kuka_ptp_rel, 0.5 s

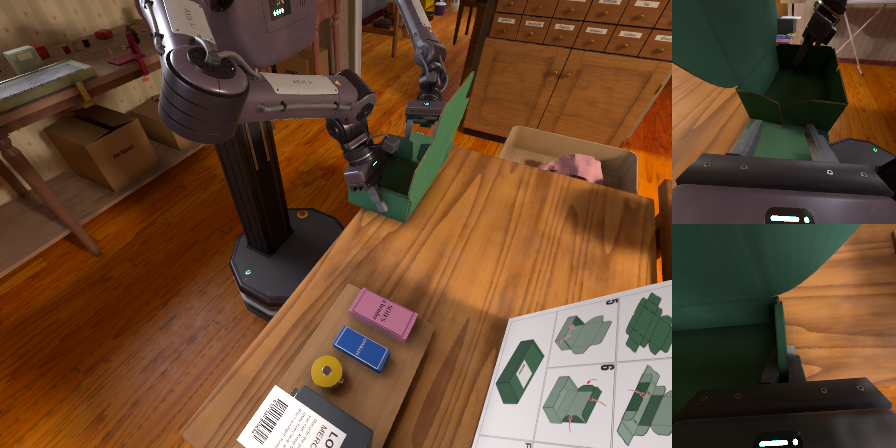R joints 73 40 -107 115 -58 -50 -24, 438 -119 795, 47 -1 -88, -1 -100 0, 9. L joints 41 69 -84 100 -15 31 -148, 420 151 807, 20 -88 -44, -98 -17 -9, 62. Torso joints 721. Base. Camera 655 -658 1324, -38 58 -72, 86 51 -4

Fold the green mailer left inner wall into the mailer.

R: PTP_REL {A1 0.00, A2 0.01, A3 0.00, A4 -0.06, A5 0.06, A6 0.06, A7 -0.08}
R: GRIP(4.0)
L: PTP_REL {A1 -15.27, A2 12.50, A3 -3.80, A4 14.12, A5 25.96, A6 -12.64, A7 -5.33}
L: GRIP(21.7)
